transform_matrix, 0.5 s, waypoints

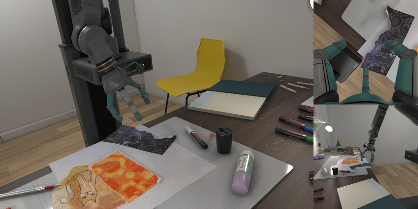R 519 -140 816, 24 29 -93, 20 -95 -24, 102, tips 0 -59 147, 50 29 147, -51 29 147. Camera 1123 -479 1117, -75 53 -38, 61 79 -10
matrix: 0.949 0.205 0.239 0.519 0.132 -0.948 0.289 -0.140 0.286 -0.243 -0.927 0.816; gripper: 0.102; thumb: 0.000 -0.059 0.147; index: 0.050 0.029 0.147; middle: -0.051 0.029 0.147

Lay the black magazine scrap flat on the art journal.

matrix: 0.895 0.244 0.372 0.482 0.103 -0.927 0.360 -0.168 0.433 -0.284 -0.855 0.808; gripper: 0.092; thumb: 0.000 -0.056 0.147; index: 0.046 0.026 0.147; middle: -0.046 0.026 0.147
